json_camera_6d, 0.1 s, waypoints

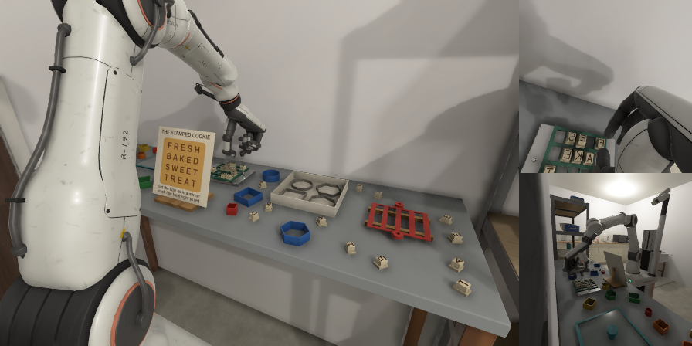R -74 -54 901, -16 93 32, 70 -12 70, 7, tips 25 46 155, 25 88 157, 9 61 102, -14 58 86, -31 57 79. Base. Camera 1189, -2 -92 -39
{"arm": {"position": [-0.074, -0.054, 0.901], "rotation": [-0.698, -0.333, 0.634, 0.699, -0.123, 0.705], "gripper": 0.007, "thumb": [0.025, 0.046, 0.155], "index": [0.025, 0.088, 0.157], "middle": [0.009, 0.061, 0.102], "ring": [-0.014, 0.058, 0.086], "little": [-0.031, 0.057, 0.079]}, "base": [0.000, 0.000, 0.000]}

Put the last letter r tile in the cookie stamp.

{"arm": {"position": [-0.056, -0.048, 0.874], "rotation": [-0.452, -0.384, 0.805, 0.880, -0.047, 0.472], "gripper": 0.007, "thumb": [0.025, 0.046, 0.155], "index": [0.025, 0.087, 0.157], "middle": [0.009, 0.062, 0.104], "ring": [-0.014, 0.055, 0.091], "little": [-0.030, 0.056, 0.084]}, "base": [0.000, 0.000, 0.000]}
